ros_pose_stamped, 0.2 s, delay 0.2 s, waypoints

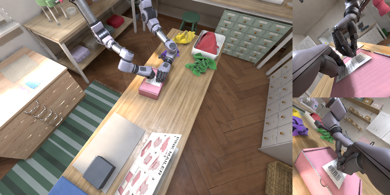R 581 -54 905, 21 31 -93, 55 75 37, 0, tips 15 41 124, 21 51 126, 5 51 125, -11 40 62, -27 37 56. L 627 -25 885, 24 -53 -82, -33 74 -58, 0, tips 15 -47 122, 21 -53 126, 5 -51 126, -11 -47 121, -28 -49 110. Base. Camera 1047 -452 1669, -40 30 -87, 62 78 -2
right_pose: {position: {x: 0.5805, y: -0.0540, z: 0.9053}, orientation: {x: 0.304, y: 0.933, z: 0.182, w: 0.056}}
right_gripper: {position: 0.0000}
right_thumb: {thumb_x: 0.0149, thumb_y: 0.0412, thumb_z: 0.1245}
right_index: {index_x: 0.0208, index_y: 0.0513, index_z: 0.1256}
right_middle: {middle_x: 0.0050, middle_y: 0.0512, middle_z: 0.1246}
right_ring: {ring_x: -0.0114, ring_y: 0.0400, ring_z: 0.0621}
right_little: {little_x: -0.0271, little_y: 0.0374, little_z: 0.0557}
left_pose: {position: {x: 0.6267, y: -0.0250, z: 0.8851}, orientation: {x: -0.199, y: 0.932, z: -0.297, w: 0.064}}
left_gripper: {position: 0.0000}
left_thumb: {thumb_x: 0.0150, thumb_y: -0.0466, thumb_z: 0.1219}
left_index: {index_x: 0.0209, index_y: -0.0534, index_z: 0.1263}
left_middle: {middle_x: 0.0050, middle_y: -0.0505, middle_z: 0.1259}
left_ring: {ring_x: -0.0108, ring_y: -0.0472, ring_z: 0.1214}
left_little: {little_x: -0.0284, little_y: -0.0487, little_z: 0.1097}
base: {forward: 0.0000, left: 0.0000, turn_left: 0.000}

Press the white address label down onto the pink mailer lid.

right_pose: {position: {x: 0.5878, y: -0.0505, z: 0.8822}, orientation: {x: 0.306, y: 0.932, z: 0.187, w: 0.060}}
right_thumb: {thumb_x: 0.0159, thumb_y: 0.0459, thumb_z: 0.1230}
right_index: {index_x: 0.0208, index_y: 0.0481, index_z: 0.1246}
right_middle: {middle_x: 0.0050, middle_y: 0.0510, middle_z: 0.1245}
right_ring: {ring_x: -0.0114, ring_y: 0.0405, ring_z: 0.0610}
right_little: {little_x: -0.0270, little_y: 0.0379, little_z: 0.0549}
left_pose: {position: {x: 0.6241, y: -0.0249, z: 0.8818}, orientation: {x: -0.199, y: 0.933, z: -0.294, w: 0.062}}
left_thumb: {thumb_x: 0.0160, thumb_y: -0.0478, thumb_z: 0.1218}
left_index: {index_x: 0.0198, index_y: -0.0443, index_z: 0.1229}
left_middle: {middle_x: 0.0050, middle_y: -0.0457, middle_z: 0.1235}
left_ring: {ring_x: -0.0111, ring_y: -0.0471, ring_z: 0.1214}
left_little: {little_x: -0.0280, little_y: -0.0487, little_z: 0.1097}
base: {forward: 0.0004, left: -0.0001, turn_left: 0.000}
